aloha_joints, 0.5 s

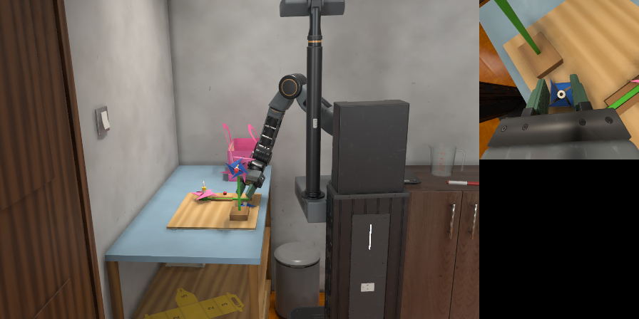R joints -59 42 119 -100 -50 -156, 142 413 74, -60 46 -65, 59 80 2, 37. Torso joints 528. Base. Camera -1595 467 700, 96 -2 -27, -3 -100 -3
[-1.032, 0.725, 2.079, -1.750, -0.868, -2.720, 0.40, 0.528, 0.000, 0.000, 0.000]

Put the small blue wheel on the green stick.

[-1.034, 0.797, 2.057, -1.713, -0.854, -2.777, 0.29, 0.528, 0.000, 0.000, 0.000]
